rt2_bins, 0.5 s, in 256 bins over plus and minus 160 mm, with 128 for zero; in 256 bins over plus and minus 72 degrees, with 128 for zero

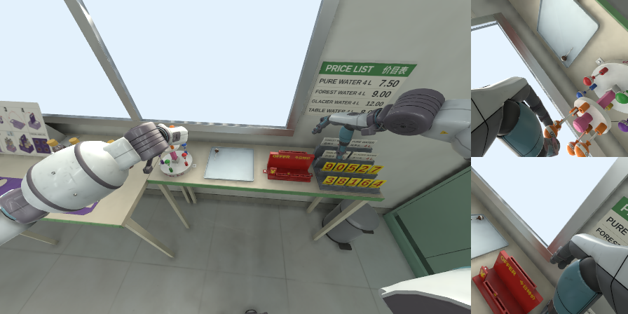R 569 -437 265, 10 2 -99, 98 15 10, 119, tips 21 -14 152, 30 130 154, 6 130 154. L 735 190 264, 81 50 -32, -38 85 37, 10, tips 22 -37 153, 23 -78 155, 9 -56 78. Base. Camera 174 -12 678, 67 -10 -74, -15 -99 0

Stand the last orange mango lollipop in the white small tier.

0 128 128 128 128 128 128 0 128 128 128 128 128 128 128 128 128 129 131 128 128 126 129 255 128 128 128 128 128 128 128 128 128 128 128 128
